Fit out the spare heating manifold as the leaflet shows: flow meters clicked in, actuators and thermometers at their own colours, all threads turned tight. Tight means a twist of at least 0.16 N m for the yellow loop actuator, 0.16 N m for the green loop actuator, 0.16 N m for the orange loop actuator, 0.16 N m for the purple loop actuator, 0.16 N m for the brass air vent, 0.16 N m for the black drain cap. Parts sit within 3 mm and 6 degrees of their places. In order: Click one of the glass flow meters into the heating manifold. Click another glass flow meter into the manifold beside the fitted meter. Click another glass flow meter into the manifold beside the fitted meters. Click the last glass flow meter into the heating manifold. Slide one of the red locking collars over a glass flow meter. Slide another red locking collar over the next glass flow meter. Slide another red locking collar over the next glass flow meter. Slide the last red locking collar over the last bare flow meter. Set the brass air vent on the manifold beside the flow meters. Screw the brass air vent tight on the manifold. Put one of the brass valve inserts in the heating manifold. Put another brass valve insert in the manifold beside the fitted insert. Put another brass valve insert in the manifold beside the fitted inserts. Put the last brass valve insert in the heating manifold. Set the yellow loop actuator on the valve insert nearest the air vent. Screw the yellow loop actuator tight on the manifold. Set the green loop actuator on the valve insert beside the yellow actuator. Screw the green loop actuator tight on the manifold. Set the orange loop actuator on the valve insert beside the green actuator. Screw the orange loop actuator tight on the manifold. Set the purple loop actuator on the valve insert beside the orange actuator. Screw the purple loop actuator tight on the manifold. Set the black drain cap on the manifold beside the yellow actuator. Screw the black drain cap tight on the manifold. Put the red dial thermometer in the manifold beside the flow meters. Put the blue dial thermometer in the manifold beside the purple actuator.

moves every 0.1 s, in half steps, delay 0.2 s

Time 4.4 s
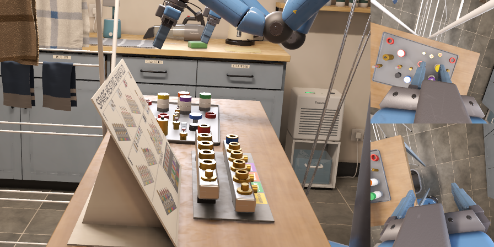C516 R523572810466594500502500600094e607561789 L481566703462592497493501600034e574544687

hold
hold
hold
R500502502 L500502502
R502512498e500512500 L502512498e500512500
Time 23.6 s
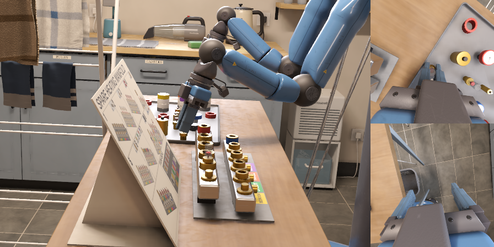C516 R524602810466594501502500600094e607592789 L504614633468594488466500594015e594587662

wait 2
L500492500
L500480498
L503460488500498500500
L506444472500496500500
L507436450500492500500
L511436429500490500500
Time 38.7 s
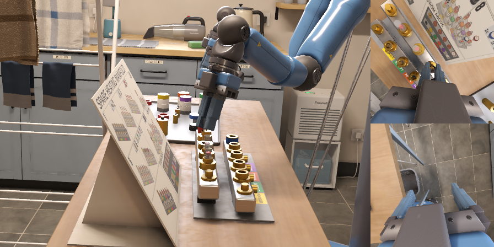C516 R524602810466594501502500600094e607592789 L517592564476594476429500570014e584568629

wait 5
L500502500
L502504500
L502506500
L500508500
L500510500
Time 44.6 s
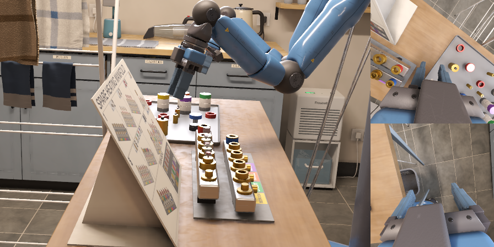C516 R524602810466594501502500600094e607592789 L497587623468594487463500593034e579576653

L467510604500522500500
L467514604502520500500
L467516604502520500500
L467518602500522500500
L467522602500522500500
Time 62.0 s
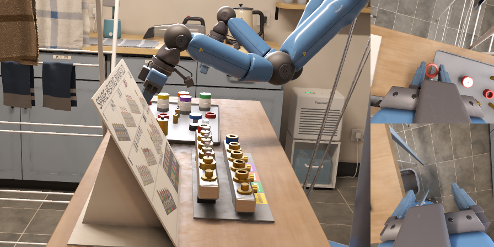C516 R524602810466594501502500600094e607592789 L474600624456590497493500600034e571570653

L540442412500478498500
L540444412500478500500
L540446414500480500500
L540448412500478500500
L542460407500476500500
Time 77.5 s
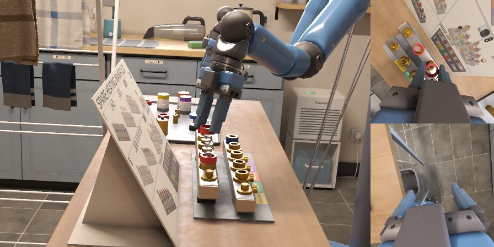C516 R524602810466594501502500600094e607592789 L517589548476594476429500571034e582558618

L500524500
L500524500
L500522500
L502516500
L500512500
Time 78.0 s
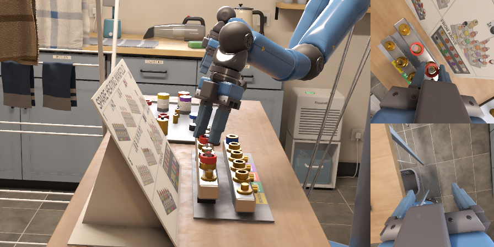C516 R524602810466594501502500600094e607592789 L517595548476594476429500571034e583560619

L500510500
L500510502
L502508500
L500504500
L500502500
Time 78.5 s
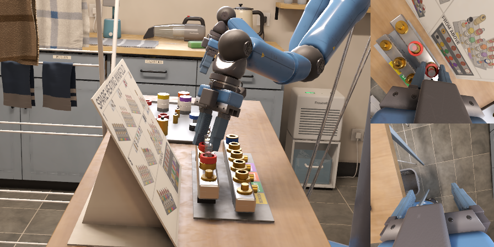C516 R524602810466594501502500600094e607592789 L517599548476594476429500571034e583561620

hold
hold
L500500500500500500512
hold
hold
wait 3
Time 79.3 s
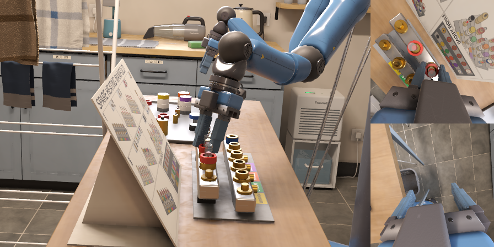C516 R524602810466594501502500600094e607592789 L517600548476594475429500571034e583561620

hold
hold
L500488500
L500476500
L500454504
L499440512502502500500
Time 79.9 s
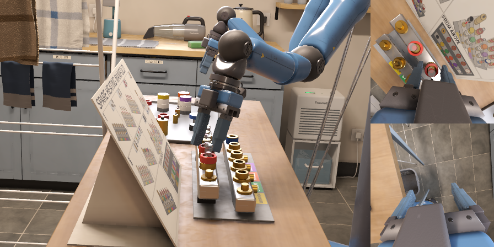C516 R524602810466594501502500600094e607592789 L516598548476594475429500571046e583561620

L494448532502506498500
L490466553500510498503
L485484577500512498500
L480496595502516498500
L479502603504518498500
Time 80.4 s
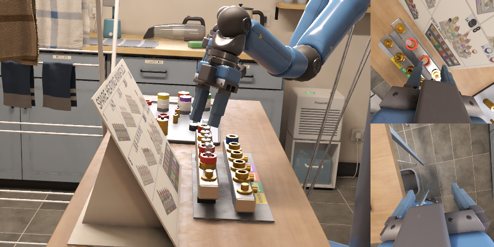C516 R524602810466594501502500600094e607592789 L515586557475594477433500574046e582561622

L479502607502518496500
L479500609502520496500
L479500609502520498500
L479502609502520498500
L479502609502520498500
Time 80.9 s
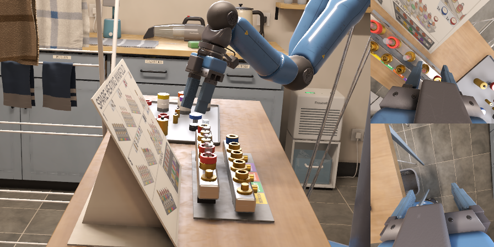C516 R524602810466594501502500600094e607592789 L509586585474595483447500585049e581570635

L477504609502518498500
L479508607502518498500
L479512607502520498500
L479518607502520498500
L479524607502518496500
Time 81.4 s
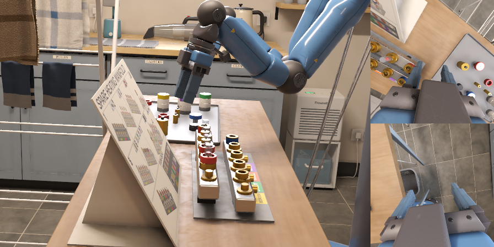C516 R524602810466594501502500600094e607592789 L503588615473596489463500593049e580575648

L481528605502518496500
L481532603502518496500
L481536603502518496500
L481536603500520496500
L481536603500520496500
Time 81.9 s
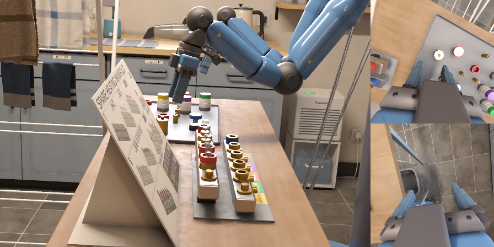C516 R524602810466594501502500600094e607592789 L497595644475597495480500598049e580579661

L481534603502518496500
L481532603502518498500
L481528601500518498500
L482522595500518498500
L485516579500514498500
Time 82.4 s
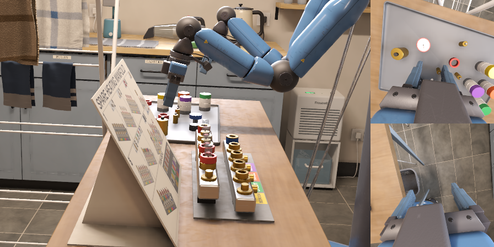C516 R524602810466594501502500600094e607592789 L492605673478597499498500600049e579579672

L490512559500510498500
L494506534502506500500
L497500514
hold
L500500500500500500500
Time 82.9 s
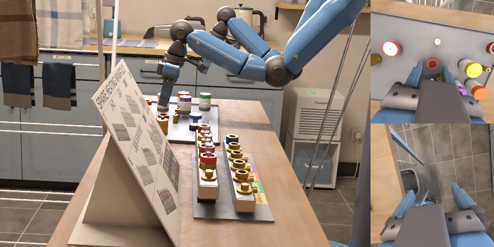C516 R524602810466594501502500600094e607592789 L489609690479598502508500600049e576577680

hold
hold
hold
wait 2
L500502502
L498508504
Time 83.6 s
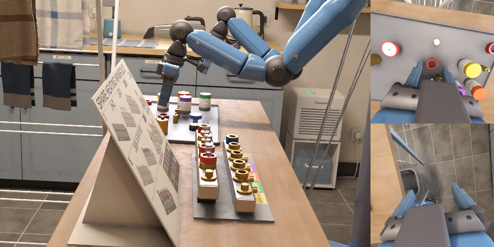C516 R524602810466594501502500600094e607592789 L489609690479598502508500600049e576577680

L498524504
L498536502
L500542500
L500540500
L500528500
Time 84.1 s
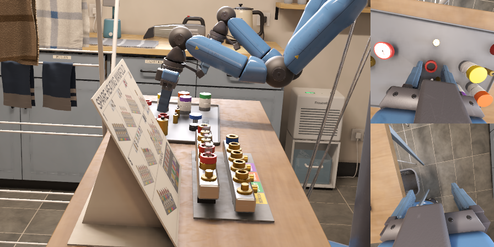C516 R524602810466594501502500600094e607592789 L488615690479598502508500600049e577577680

L502514500
hold
hold
L500498500500500500460
L500500498500500500460
L500500498500500500460
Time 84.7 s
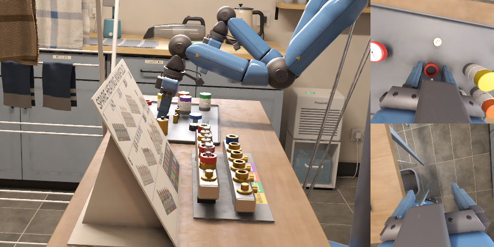C516 R524602810466594501502500600094e607592789 L488620690479598502508500600049e578578680

L500500500
L500498500500500500460
L500498500500500500466
hold
hold
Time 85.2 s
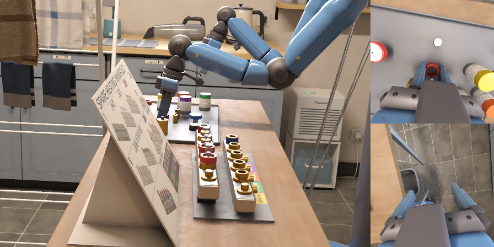C516 R524602810466594501502500600094e607592789 L488620690479598502508500600034e578578680

L502490496
L503476488500498500500
L508454468500494502500
L511434449500490504500
L515428431501486508500
L514428417501484512500
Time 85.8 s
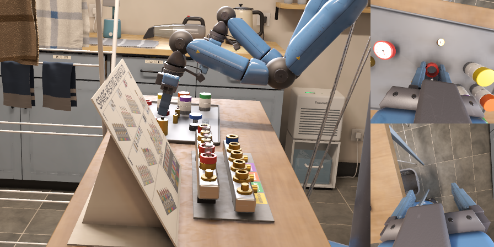C516 R523602810466594501502500600094e607592789 L489615687478598501506500600034e578578679

L516432413499482516500
L516434411499482516500
L516434411499482514500
L516434411497482510500
L518444407498482506500
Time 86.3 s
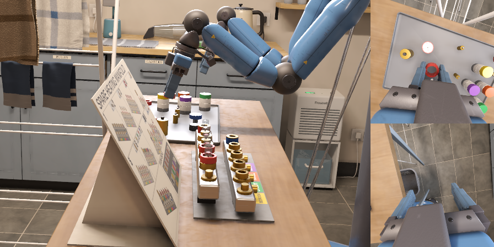C516 R524602810466594501502500600094e607592789 L493595665466594498491499600034e581581670

L521454401498480504500
L523474395500480502500
L525490393500478500500
L525498391498478498500
L525500391498478498500
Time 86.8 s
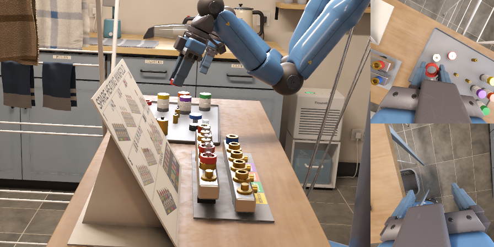C516 R524602810466594501502500600094e607592789 L498582638462592490473499596034e580579660

L525500393500478498500
L525500393500478498500
L525500391502478496500
L527500394502480494500
L527500394502480494500
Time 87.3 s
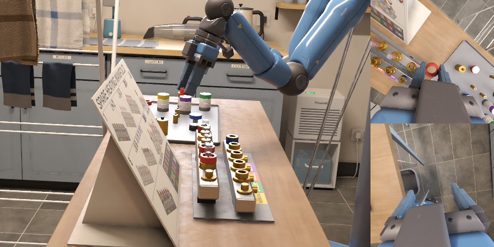C516 R524602810466594501502500600094e607592789 L505582608467593483454500589034e581576647

L527502394505478492500
L529510398509478489500
L528518404511480487500
L523524419509484489500
L516526439505488492500
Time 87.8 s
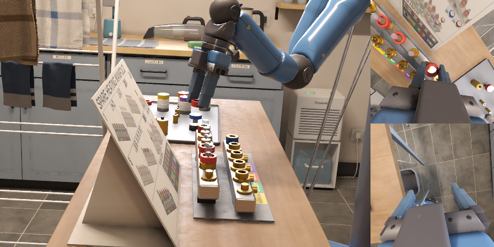C516 R524602810466594501502500600094e607592789 L513583579478596483437499578034e580567632

L508520464500492496500
L505510484500496500500
L502502496
hold
hold
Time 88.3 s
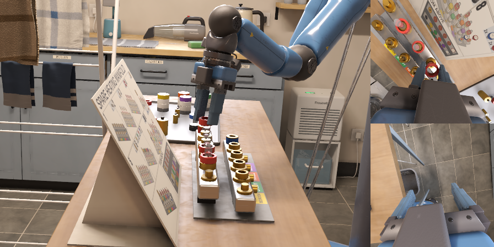C516 R524602810466594501502500600094e607592789 L517589564485598485429500571034e580561624

hold
hold
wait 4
L500510500
L500520500
L502524502
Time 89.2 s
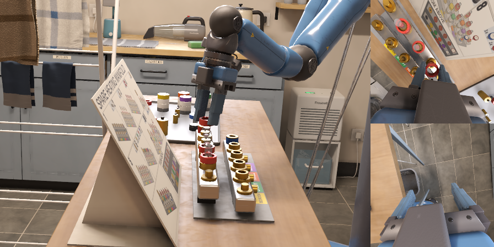C516 R524602810466594501502500600094e607592789 L517589564485598485429500571034e580561624

L502524502
L500526500
L500524500
L500516500
L500510500
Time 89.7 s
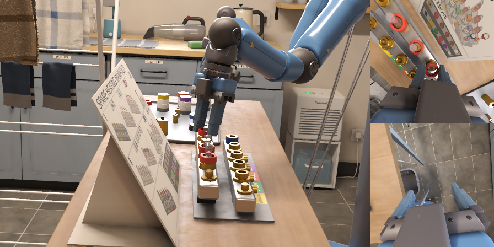C516 R524602810466594501502500600094e607592789 L517596565485598486429500571034e581563625

L502510500
L502510500
L500508500
L500506500
hold
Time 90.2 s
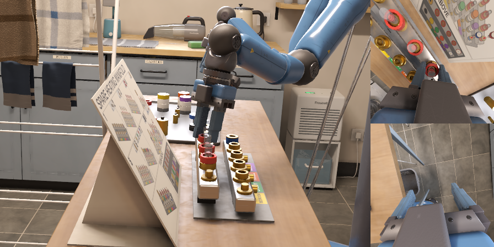C516 R524602810466594501502500600094e607592789 L517600564485598485429500571034e582564626

hold
hold
L500498500500500500513
hold
hold
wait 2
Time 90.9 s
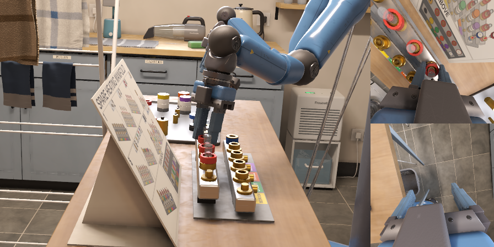C516 R524602810466594501502500600094e607592789 L517600564485598485429500571034e582564626

hold
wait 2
L500490500
L500478500
L500456504
L497440510500504500500
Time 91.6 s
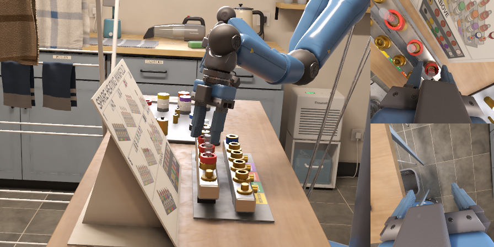C516 R524602810466594501502500600094e607592789 L517599564485598485429500571047e581564626

L492446528498510500500
L487464547498516500497
L481484571498522502500
L474494588498528504500
L471500598498532504500
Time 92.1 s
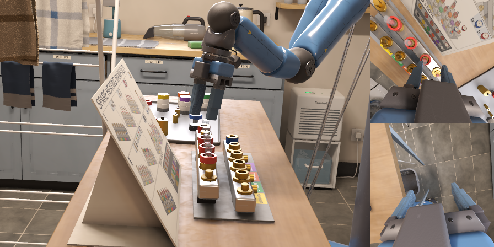C516 R524602810466594501502500600094e607592789 L515587572483597485436500577047e579563627

L471500602498534506500
L471500604498534506500
L471500604498532506500
L471500602500532506500
L471500604500534506500
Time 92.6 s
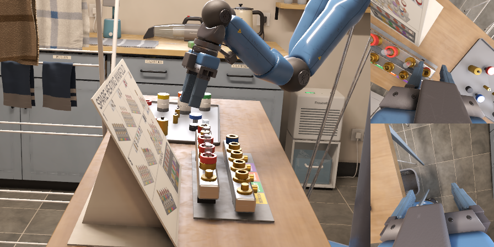C516 R524602810466594501502500600094e607592789 L507587600474596489462501593044e580572640

L471500604500534504500
L471500604500534504500
L473498604500534504500
L473500604500534502500
L473498604502534502500
